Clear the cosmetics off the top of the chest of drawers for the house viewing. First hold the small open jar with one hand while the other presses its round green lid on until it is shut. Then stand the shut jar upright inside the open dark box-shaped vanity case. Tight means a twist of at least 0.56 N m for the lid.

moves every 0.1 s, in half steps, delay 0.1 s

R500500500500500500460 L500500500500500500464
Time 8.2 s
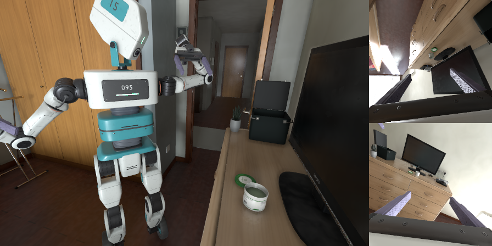C519 R369549355592523469476472407128e316586429 L516512450527556422594502533128e537522545

R518502500500500500460 L510508490503504497500
R545504500502500502460 L527520475506508492500e518516482
R576506499504502501500 L548532459510512490500e515520484
R597506501506502501500 L562540445512512489500e507512494
R607508501506502501475 L566546436514508497500e516506482
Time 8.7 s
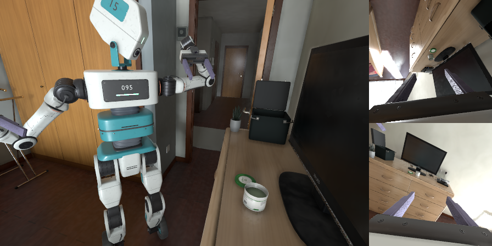C519 R384550355592525469475474407088e317587428 L525518442524560424597494525092e540526541

R609508500506502501500 L563550433513502505500e531506456
R611510500507502503500 L558552428512492516500e551520417
R611508500507502503500 L555552426512480526500e559534386
R611508500504502501500 L548552424514468536500e555538369
R611508500504502501500e494464438 L541552425514458542500e538532368
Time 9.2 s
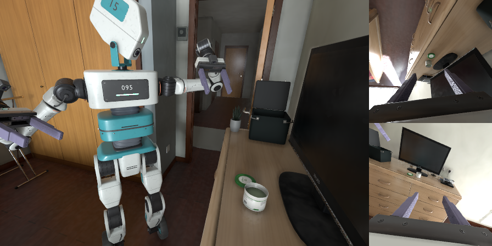C519 R414552354591528469474479406080e315581419 L540532422518574435593508536092e553532517

R609508500506502501500e499460420 L532548431514452544500e523524382
R607508501506504501500e509456412 L525540439514450542500e512514399
R603508502506504501500e531468411 L520534444511448539500e505494423
R600508500506502501500e563498414 L515532449510448535500e501484440
R600508498506502501500e595526421 L514528452511448532500e498478447
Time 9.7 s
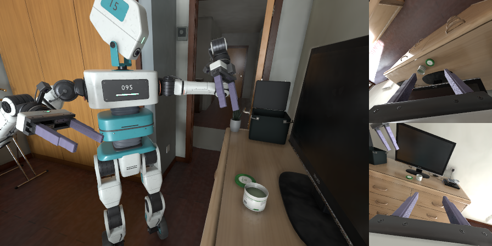C519 R440555355590531469473484405080e318573401 L547542407514586451563530571092e556534495

R606508499506502501500e618538433 L512530452511446532500e495470450
R611508500507502503500 L514530452513442530500e492472446
R613508499505502503500 L514530452512440528500e489472443
R613508499505504503500 L512530452514440526500e485472442
R611508502506504501500 L512528452515438523500e480474439
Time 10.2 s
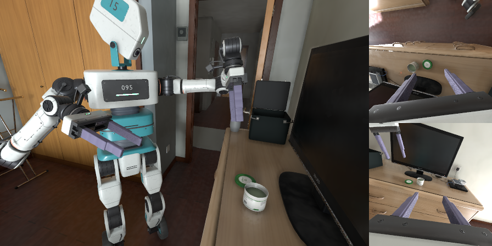C519 R473557354588535469471489405080e356582381 L550551392508596472501528596092e553525476

R611508502506502501500 L512528452515438521500e476480430
R611510500507502503500 L511530450516438517500e470476431
R613510499507504503500 L514530452518436515500e462476422
R613510499507504503500 L514526452517436513500e452482414
R611510500506504501500 L512528454517440511500
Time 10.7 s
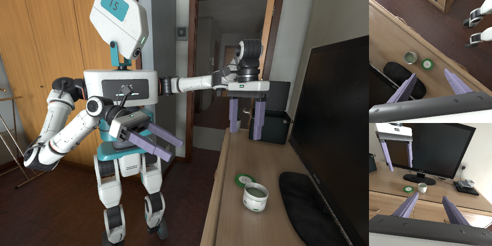C519 R503559354587538469468494405080e385580380 L554559379502600492442508581092e543519454

R611510500504502501500 L510522461514450507500
R611510500505502503500 L506514474509466502500
R611510500507504503500 L504506489504484499500
R605510501506504501500 L503502497
R586508501504504501500e565458516 L502500500500500500500
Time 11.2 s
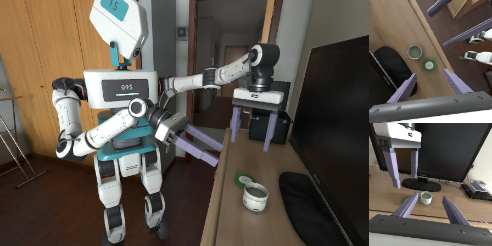C519 R533562354585541469466499406080e410571384 L555563373500600500422500563092e532517442

R562506501e542458503
R530502497
hold
hold
L500502498
R500508500e500506498 L500508498e500508500
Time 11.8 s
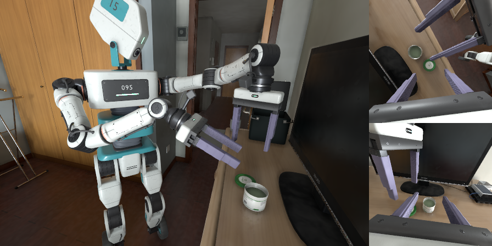C519 R541563354585542468465500406080e416565385 L555563373500600500422500563092e532517441

R500524500e500522498 L500522500e500522502
R500540500e500538500 L500538500e502538502
R500550498e498544502 L500550500e505546503
R500544500e498542500 L500546500e505542503
R500542500e500540500 L500540500e502538502
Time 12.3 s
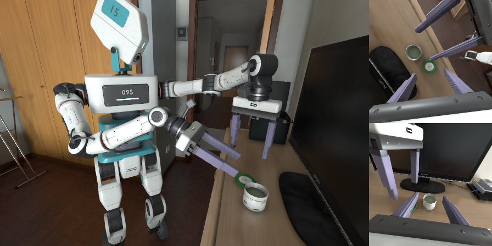C519 R541571354585542468465500406080e415572385 L555571373500600500422500563092e533524442

R500538500e500538500 L500536500e500538500
R500534500e502536500 L500534500e500536500
R500522500e503530497 L500524500e495530497
hold
hold
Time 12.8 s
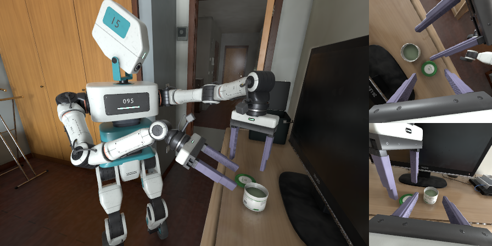C519 R541580354585542468465500406080e415582385 L555580373500600500422500563092e532534442

hold
hold
R500504500
R504508499500500498500 L502508500
R513522493499500494500 L502526500
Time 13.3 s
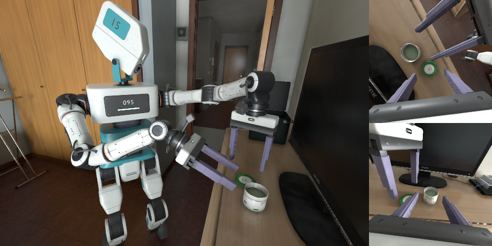C519 R541580354585542468465500406080e416583385 L555580373500600500422500563092e532535441

R526540488498500490500 L505546497
R541554483497500488500 L507558496
R551552478497500488500e521492512 L503556497
R549540481496500493500e528474506 L502546500
R541524483e529466510 L502534500
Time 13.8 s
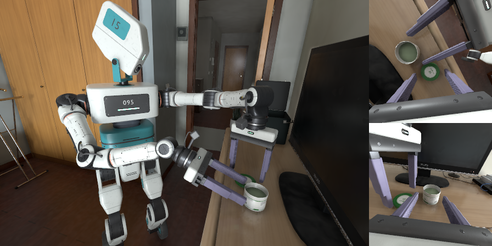C519 R551592350588534467465501406080e420583388 L556593373500600500422500563092e535542443

R533514491e529466510 L500524500
R521508491e520472506 L500516500
hold
hold
R500500500
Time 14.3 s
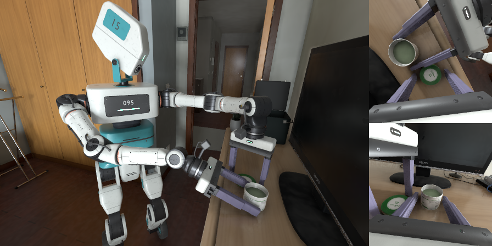C519 R557595348589533467465500406080e425577390 L556598373500600500422500563092e536544444

hold
hold
R500500500500500500460 L500500500500500500460
R500500500500500500460 L500500500500500500460
R500500500500500500460 L500500500500500500460
L500500500500500500460
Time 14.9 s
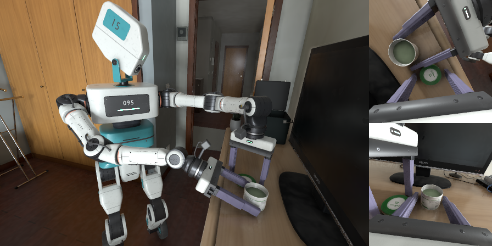C519 R557595347589533467465500406073e425577390 L556598373500600500422500563078e536544444

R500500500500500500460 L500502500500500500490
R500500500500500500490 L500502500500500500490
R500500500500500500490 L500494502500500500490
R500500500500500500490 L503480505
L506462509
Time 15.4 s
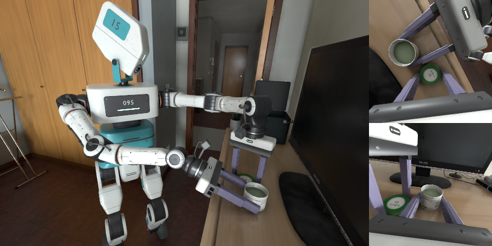C519 R557595347589533467465500406061e425577390 L557596373500600500422500563071e536543444

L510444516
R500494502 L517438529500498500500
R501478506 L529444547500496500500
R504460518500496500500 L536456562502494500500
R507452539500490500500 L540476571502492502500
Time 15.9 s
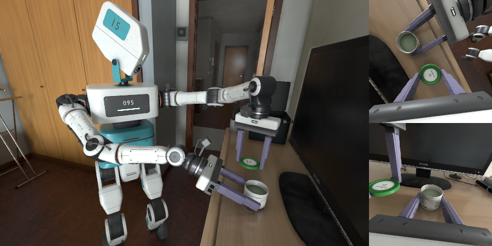C519 R557591349589533468466500406062e425576389 L563582383501600500421501561071e541537451

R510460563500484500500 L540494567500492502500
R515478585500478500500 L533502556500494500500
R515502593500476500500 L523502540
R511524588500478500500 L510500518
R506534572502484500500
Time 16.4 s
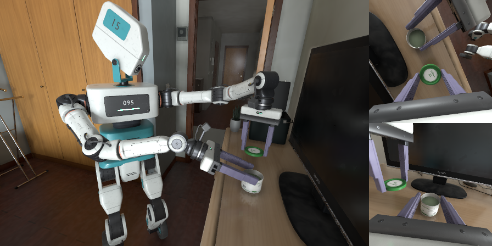C519 R560586368593533483482500402065e424576389 L571581396500600500418500557071e548539462

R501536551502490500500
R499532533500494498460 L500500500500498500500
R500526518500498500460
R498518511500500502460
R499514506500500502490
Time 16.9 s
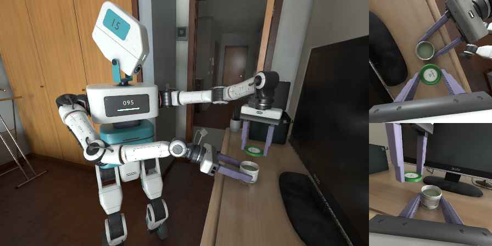C519 R561593379594532489489500401061e423583391 L570581396500600500418500557071e548538463

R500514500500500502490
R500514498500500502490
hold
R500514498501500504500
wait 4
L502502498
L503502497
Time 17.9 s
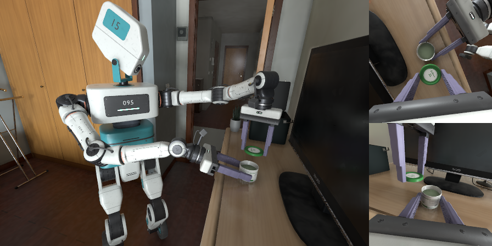C519 R561593379595531490489500401061e423583391 L570581396500600500418500557071e548539463

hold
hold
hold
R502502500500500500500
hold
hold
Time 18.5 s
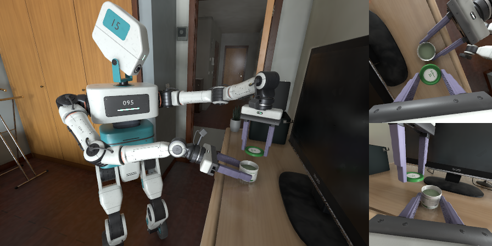C519 R561593380595531490489500401061e423583391 L571581395500600500418500557071e548539462

hold
hold
R500502498500500500515
hold
hold
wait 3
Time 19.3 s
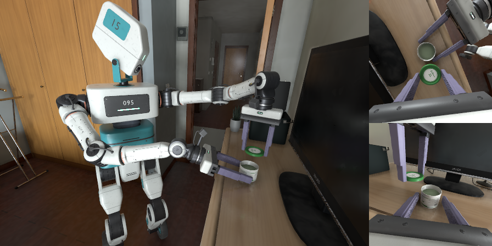C519 R561594379595531490489500401076e423583391 L571581395500600500418500557071e548538462

R500498502500500502500e501490494
R500500502501500504500e500474484
R500500500e499466478
Re497468478
Re498470482
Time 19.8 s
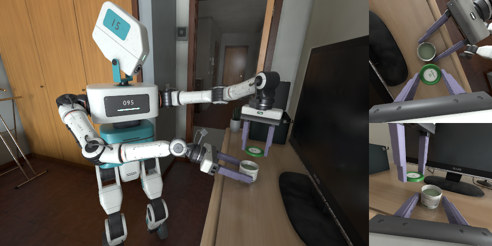C519 R561594379594532489489500401076e422577387 L571581395500600500418500557071e548539462

R506506499
R510510498e508482500
R512508497
R512502497
R506500501
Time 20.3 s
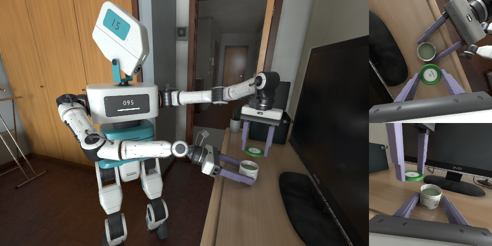C519 R563595379594532490489500401076e425573387 L571581395500600500418500557071e548539462

hold
hold
hold
L488502482
L475504463
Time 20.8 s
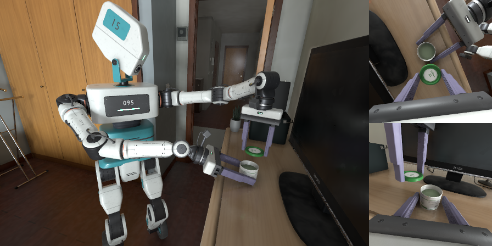C519 R563595379594532490489500401076e425573388 L570581394500600500418500557071e547538461

L468504448
L467506442
L470508449
L477510462
L487514478
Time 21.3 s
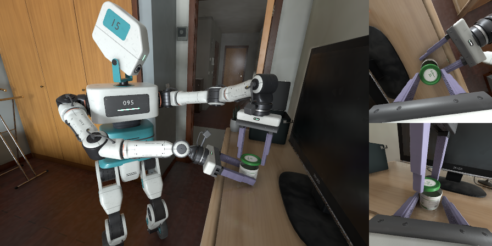C519 R563595379594532490489500401076e425573388 L562583382500600501418500557071e541537451

L494518491
L498516498
L500512500
hold
hold
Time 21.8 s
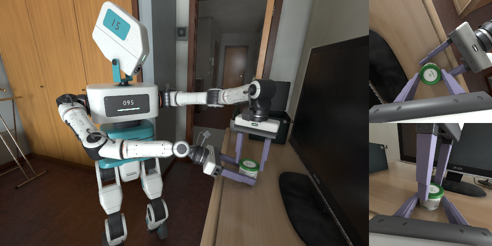C519 R563595379594532490489500401076e425573388 L561586380500600500418500557071e540539449

hold
R502500502500500500460
R500500502500500500460
R500500502500500500460
hold
R500500500500500500460
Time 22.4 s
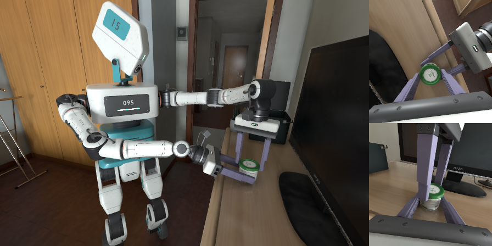C519 R563595379594532490489500401061e425573388 L561586380500600500418500557071e540539449

R500500500500500500490
R500500500500500500490
R500500500500500500490
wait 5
L500506500500516500500
L500510500500542500500
L500514500500566500500
L500516500500582500500
